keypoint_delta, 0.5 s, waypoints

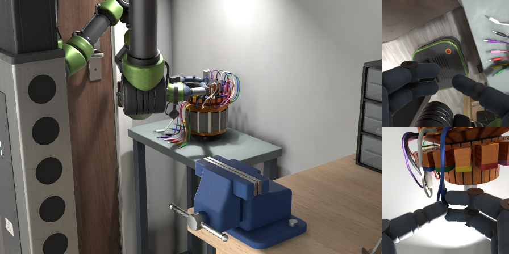R 34 482 1845, 72 -2 69, -69 -5 72, 0, tips 0 -7 127, 12 9 131, -12 5 131. L -179 463 1877, -19 98 -4, 97 19 13, 13, tips 0 16 130, 12 -14 131, -12 -14 131. Base. Camera 672, 0 32 95, 100 1 0

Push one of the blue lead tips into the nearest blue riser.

R510502500499501502499503502t500516488i500485490m500485489 L500500499505500502496499500t500500500i500500500m500500500 B500500500
